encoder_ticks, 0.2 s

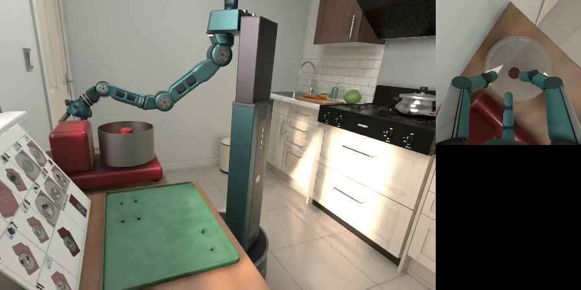R joints -47 44 64 14 -52 158, 516 495 109, 21 23 -95, -41 -86 -30, 45, tips 0 -31 153, 26 15 152, -27 16 152. Torso joints 614. Base. Camera -584 1102 445, 48 -82 -31, -85 -52 4
1517,2552,2776,2210,1453,3847,45,0,-31,153,26,15,152,-27,16,152,614,0,0,2048

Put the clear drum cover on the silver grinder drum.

1517,2548,2755,2215,1477,3838,46,0,-32,153,27,15,152,-27,16,153,614,0,0,2048
